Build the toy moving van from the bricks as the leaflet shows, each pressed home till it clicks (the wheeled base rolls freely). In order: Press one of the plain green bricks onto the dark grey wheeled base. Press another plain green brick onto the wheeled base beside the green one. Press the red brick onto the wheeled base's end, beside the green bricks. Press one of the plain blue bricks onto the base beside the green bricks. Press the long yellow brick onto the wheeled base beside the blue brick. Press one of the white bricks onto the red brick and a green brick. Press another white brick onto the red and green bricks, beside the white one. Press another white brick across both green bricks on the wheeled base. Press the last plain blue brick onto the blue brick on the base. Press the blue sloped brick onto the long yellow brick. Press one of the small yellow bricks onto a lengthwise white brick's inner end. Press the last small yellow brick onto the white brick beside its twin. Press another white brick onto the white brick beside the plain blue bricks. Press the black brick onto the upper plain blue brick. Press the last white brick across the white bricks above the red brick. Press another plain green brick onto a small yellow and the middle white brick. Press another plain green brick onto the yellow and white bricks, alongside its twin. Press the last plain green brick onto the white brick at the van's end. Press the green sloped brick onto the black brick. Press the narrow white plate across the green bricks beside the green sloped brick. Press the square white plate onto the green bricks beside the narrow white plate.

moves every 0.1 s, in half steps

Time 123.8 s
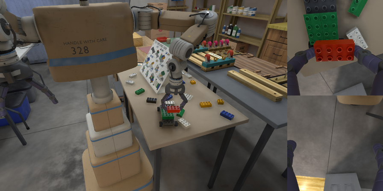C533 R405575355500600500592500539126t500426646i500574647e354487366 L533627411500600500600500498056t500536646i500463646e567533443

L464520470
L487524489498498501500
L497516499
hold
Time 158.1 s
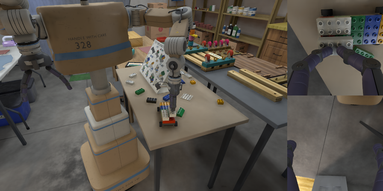C533 R410575377500600500587500549126t500426646i500574647e358487381 L532625412500600499500501600006t500510646i500488648e545530459

L498520504
L497512502
L497508502
L499502503
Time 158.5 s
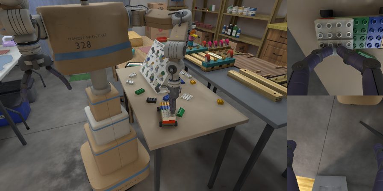C533 R410575377500600500587500549126t500426646i500574647e358487381 L532629412500600499500501600006t500510647i500488648e545533458

L502500503
L499502503
L495502503
L498502504
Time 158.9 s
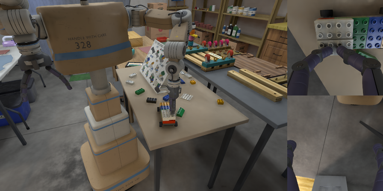C533 R410575377500600500587500549126t500426646i500574647e358487381 L532629412500600498500502600006t500510647i500488648e545533458

L500506504
L500512504
L500522504
L500528504500500500500
